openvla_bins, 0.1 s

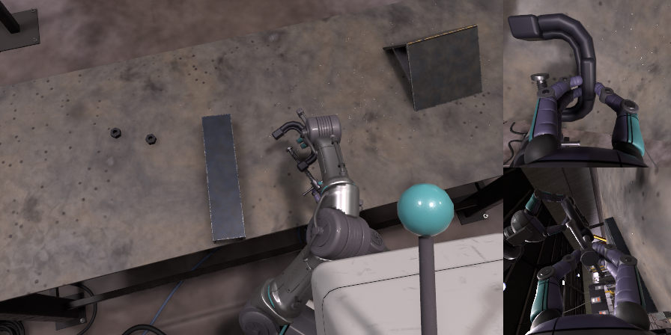R 158 44 993, -57 -76 31, -15 47 87, 11, tips 0 -10 95, 8 11 96, -8 12 96. L 141 -69 1010, -1 2 100, 87 -49 1, 10, tips 0 12 95, 8 -10 95, -8 -8 96. Camera 1051, -1 -36 -93

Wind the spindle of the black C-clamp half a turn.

128 128 128 128 128 128 34 128 128 128 128 128 128 128 129 127 128 128 128 128 128 128 0 128 128 128 128 128 128 128 128 128
